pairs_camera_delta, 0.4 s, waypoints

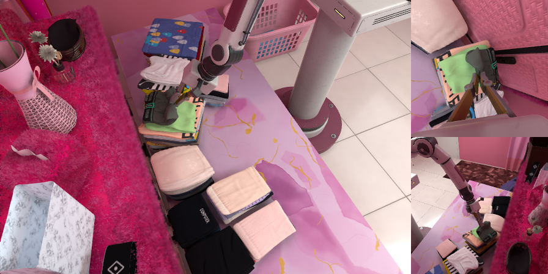R -102 -126 981, -58 39 72, -81 -36 -46, 7. Camera 1019, -4 -53 -85

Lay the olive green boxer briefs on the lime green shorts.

position x=+46 y=+34 z=+48 rotation rx=-0.1 ry=+0.8 rz=-0.4 grip=-3
